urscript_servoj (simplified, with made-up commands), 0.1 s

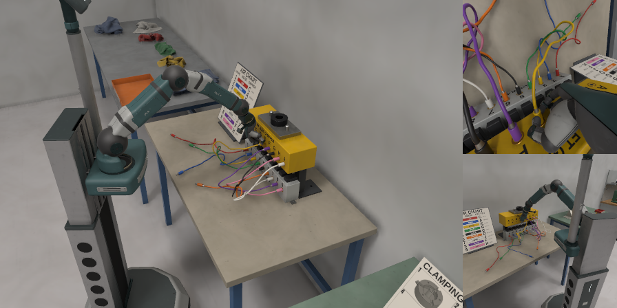R joints -30 48 83 21 -106, 665 303 1017, 74 -24 -62, -31 71 -64, 2, tips 21 34 106, 19 59 109, 6 45 63. Torso joints 749. Base. Camera 516 -1315 2060, 0 83 -56, 100 0 -1
servoj([-0.5186, 0.8418, 1.4437, 0.3665, -1.8587])
rq_move(249)
set_thumb([0.021, 0.034, 0.106])
set_index([0.019, 0.059, 0.109])
set_middle([0.006, 0.045, 0.063])
set_torso([0.749])
set_base([0.000, 0.000, 0.0000])

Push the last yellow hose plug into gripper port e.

servoj([-0.5166, 0.8500, 1.4330, 0.3694, -1.8597])
rq_move(244)
set_thumb([0.021, 0.032, 0.106])
set_index([0.018, 0.062, 0.109])
set_base([0.000, 0.000, 0.0003])
